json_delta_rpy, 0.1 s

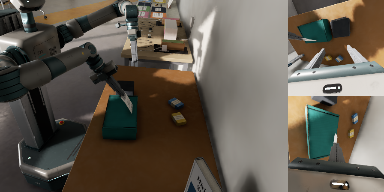R 632 -127 191, 55 16 -82, 78 23 58, 0. L 610 143 250, 21 -29 -93, -22 92 -34, 95. Base. Camera 943 -899 787, -20 78 -59, 96 28 5

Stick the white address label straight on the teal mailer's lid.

{"right": {"position": {"x": -0.4, "y": 0.7, "z": -4.5}}}
